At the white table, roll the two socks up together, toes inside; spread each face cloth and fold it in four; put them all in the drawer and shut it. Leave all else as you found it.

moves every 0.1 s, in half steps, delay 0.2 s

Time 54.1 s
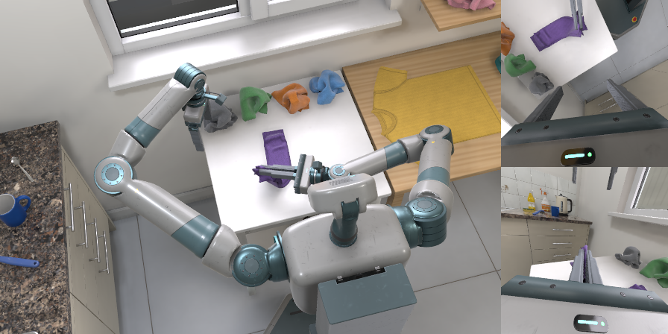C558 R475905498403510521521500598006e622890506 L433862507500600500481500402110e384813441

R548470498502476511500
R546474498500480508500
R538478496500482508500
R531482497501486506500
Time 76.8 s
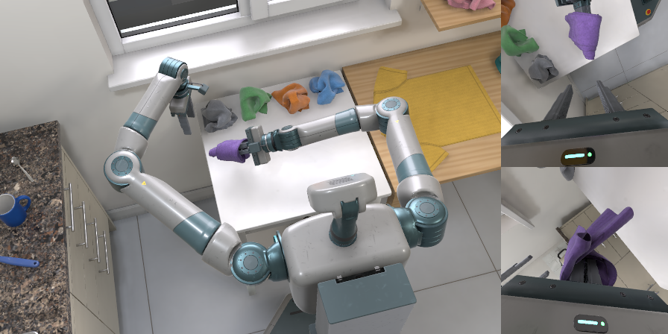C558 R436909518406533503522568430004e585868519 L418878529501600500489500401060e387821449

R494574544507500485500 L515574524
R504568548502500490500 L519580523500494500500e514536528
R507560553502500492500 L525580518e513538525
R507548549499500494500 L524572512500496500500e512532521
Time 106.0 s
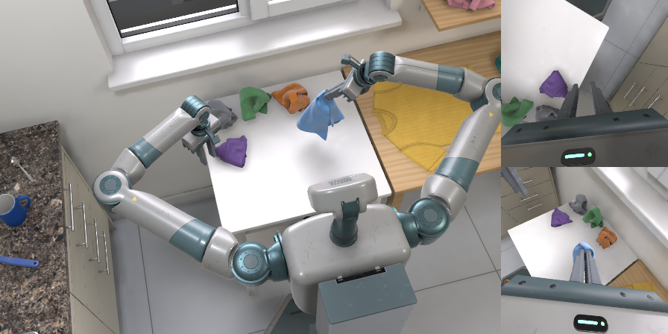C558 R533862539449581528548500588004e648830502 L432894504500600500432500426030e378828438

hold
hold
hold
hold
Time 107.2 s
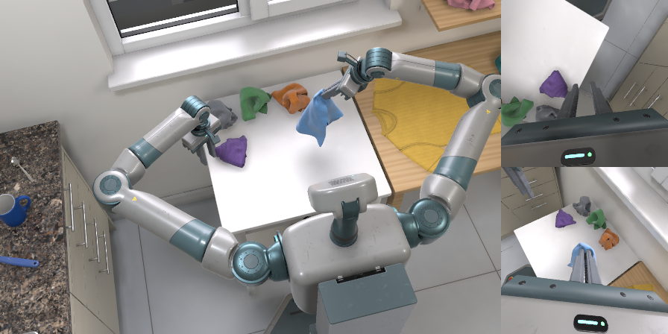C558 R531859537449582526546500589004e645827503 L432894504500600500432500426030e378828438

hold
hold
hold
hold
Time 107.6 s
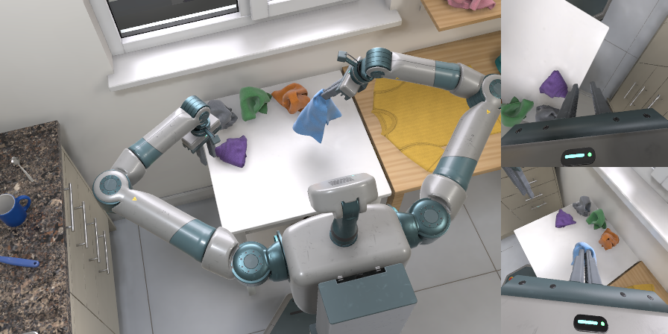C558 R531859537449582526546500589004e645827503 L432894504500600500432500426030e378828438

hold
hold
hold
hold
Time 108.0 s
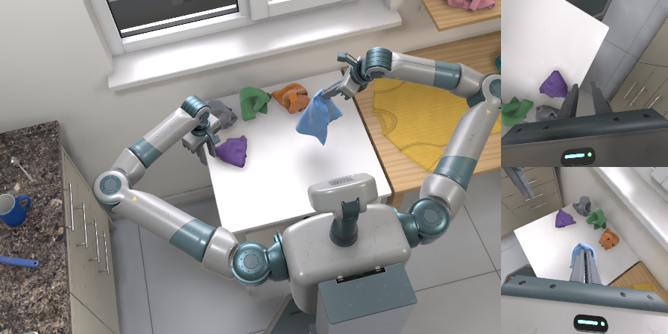C558 R531859537449582526546500589004e645827503 L432894504500600500432500426030e378828438

hold
hold
hold
hold
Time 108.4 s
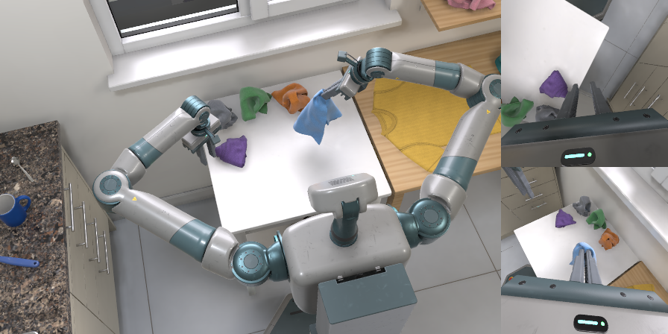C558 R531859537449582526546500589004e645827503 L432894504500600500432500426030e378828438

hold
hold
hold
hold
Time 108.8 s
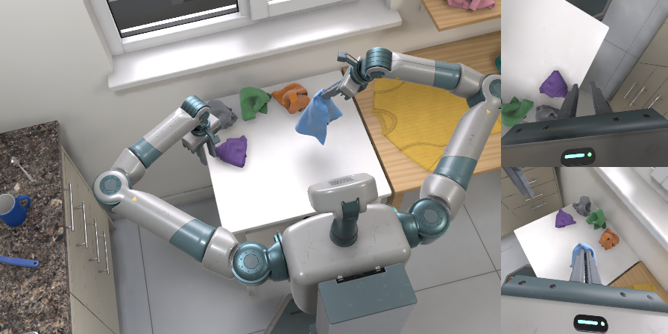C558 R531859537449582526546500589004e645827503 L432894504500600500432500426030e378828438

hold
hold
hold
hold
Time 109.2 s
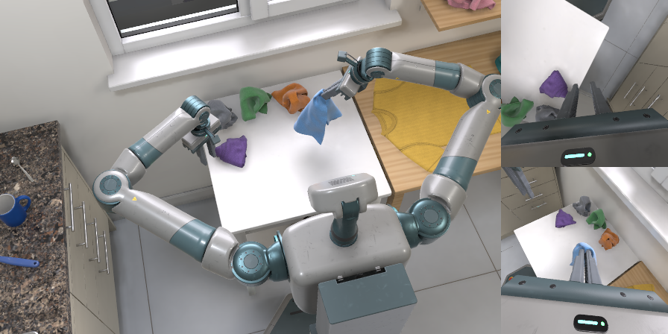C558 R531859537449582526546500589004e645827503 L432894504500600500432500426030e378828438

hold
hold
hold
hold
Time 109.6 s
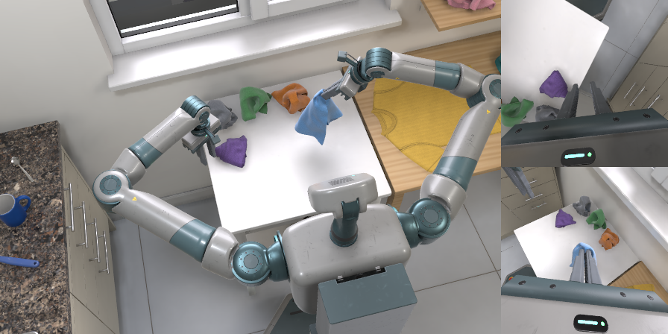C558 R531859537449582526546500589004e645827503 L432894504500600500432500426030e378828438

hold
hold
hold
hold
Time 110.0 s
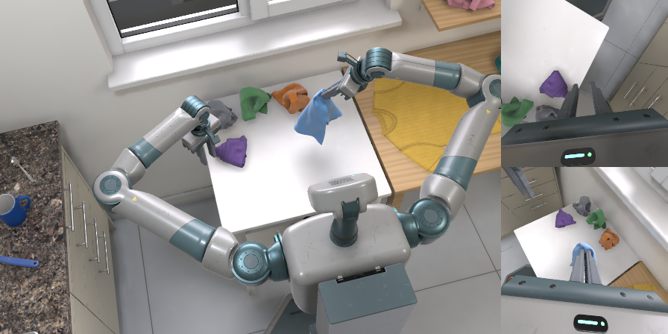C558 R531859537449582526546500589004e645827503 L432894504500600500432500426030e378828438

hold
hold
hold
hold
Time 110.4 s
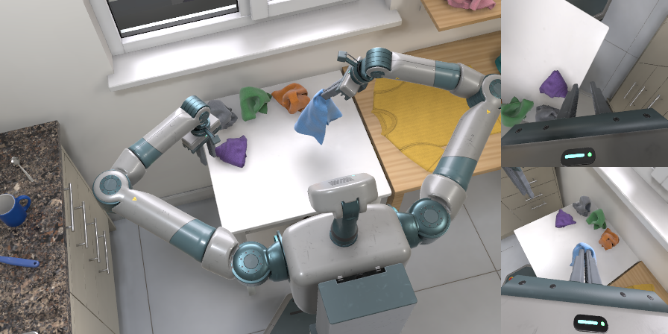C558 R531859537449582526546500589004e645827503 L432894504500600500432500426030e378828438

hold
hold
hold
hold
hold
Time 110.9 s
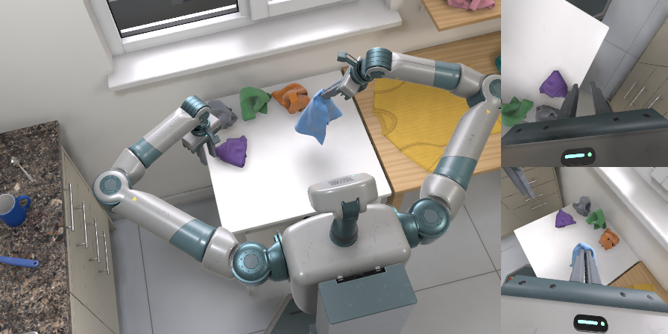C558 R531859537449582526546500589004e645827503 L432894504500600500432500426030e378828438

hold
hold
hold
hold
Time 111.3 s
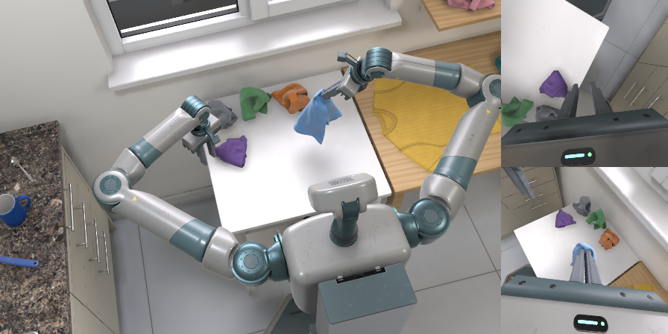C558 R531859537449582526546500589004e645827503 L432894504500600500432500426030e378828438

hold
hold
hold
hold
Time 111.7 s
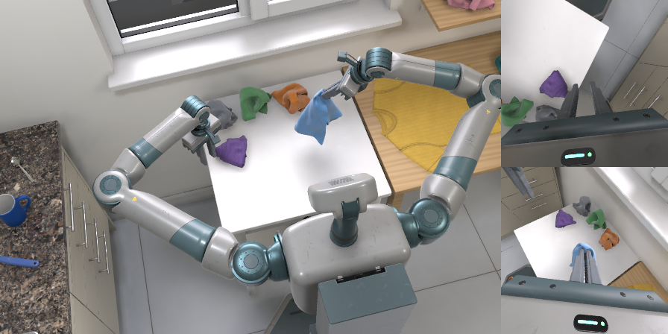C558 R531859537449582526546500589004e645827503 L432894504500600500432500426030e378828438

hold
L506498499500498498520
L515500499499496494500
L528500502496492489500
L542502505494488482500
L559502509491482475500
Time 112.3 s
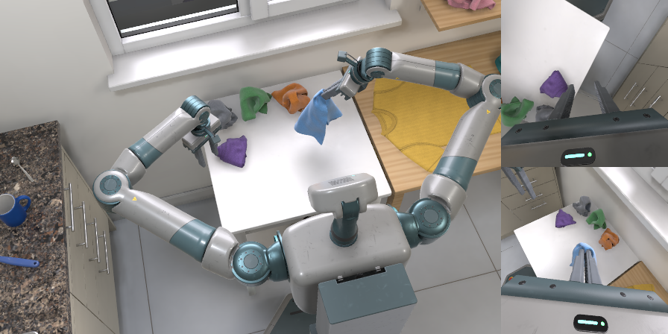C558 R531859537449582526546500589004e645827503 L432894504501600500433500426050e378828438

L575504511491478469500
L585502513490476465500
L589504514490474463500
L589502514490474461500e510524521
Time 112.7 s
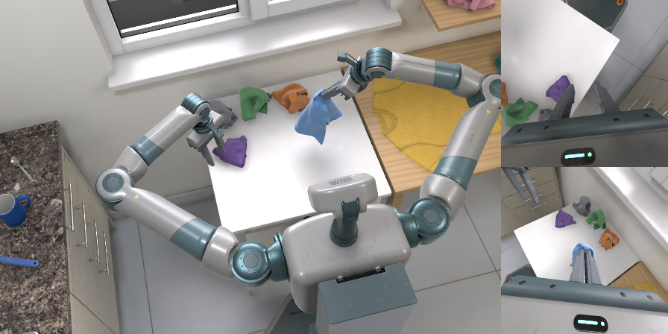C558 R531859537449582526546500589004e645827503 L441895506513599496440505420050e379830441

L589502514490474461500
L587502514490474461500
L587500516488474462500
L587500516488474462500
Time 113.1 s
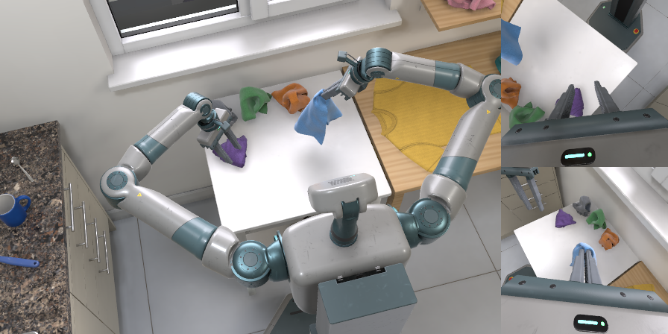C558 R531859537449582526546500589004e645827503 L455896508534594493453511412050e381834444

L588500518488474462500
L588500518490474461500
L586498517490474461500
L586498517490474461500
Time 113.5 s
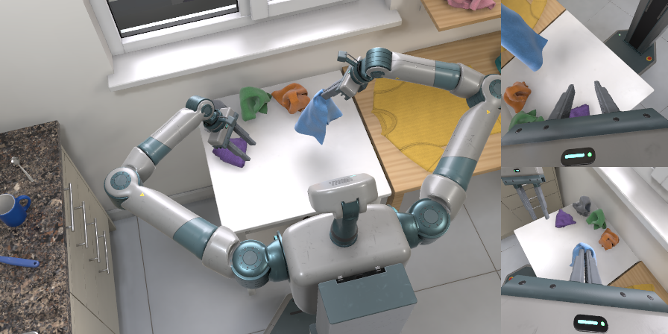C558 R531859537449582526546500589004e645827503 L469896511553584494469512406050e382840447

L584498517488474462500e509544512
L584498519488474462500
L584496519488474462500
L584498519490474463500
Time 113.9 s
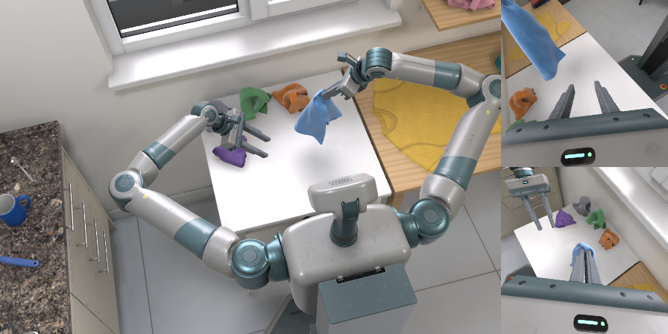C558 R531859537449582526546500589004e645827503 L483896514570571498486511402050e383848449

L582496519490474463500
R500496498 L572496516491476465500
L560496514492480472500
L543498510495486478500
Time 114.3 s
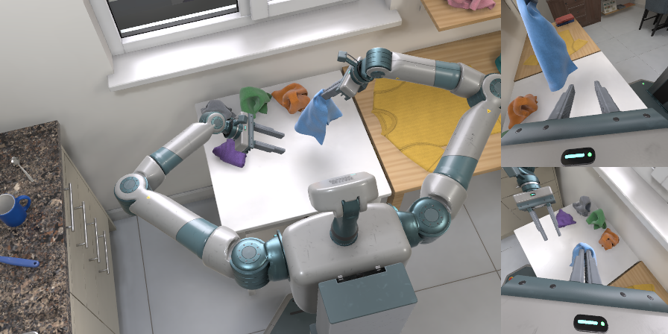C558 R531859537449582526546500589004e645827503 L497896517583555505502505400050e384856450

L529496507497490487500
hold
hold
L502498498500498498500
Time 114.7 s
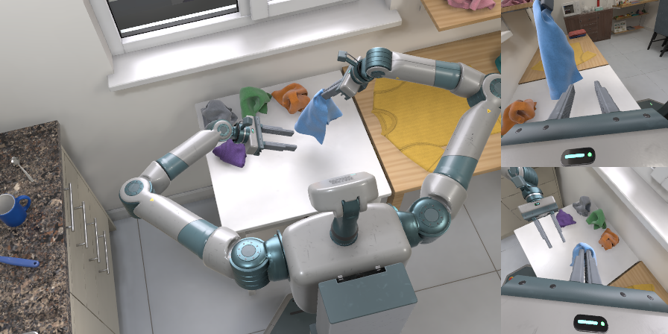C558 R531859537449582526546500589004e645827503 L505896520589544511512500401050e386862451

hold
hold
hold
hold
